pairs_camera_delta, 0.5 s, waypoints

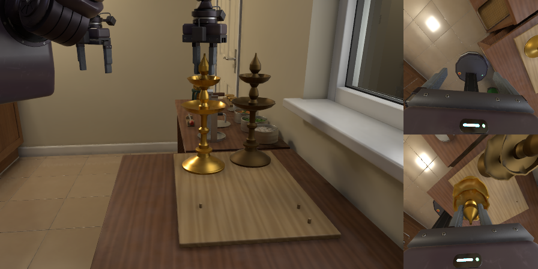R 7 -177 905, -1 95 31, 90 14 -41, 32. L -339 -212 1049, -1 95 31, 84 18 -52, 110. Base. Camera 409, 1 -95 -31

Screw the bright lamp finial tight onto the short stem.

R: position x=+1 y=+0 z=-1 rotation rx=-0.3 ry=+37.7 rz=+12.3 grip=+13 | L: position x=+0 y=+0 z=+0 rotation rx=+0.0 ry=+0.0 rz=+0.0 | base forward=+0 left=+0 turn_left=+0.0
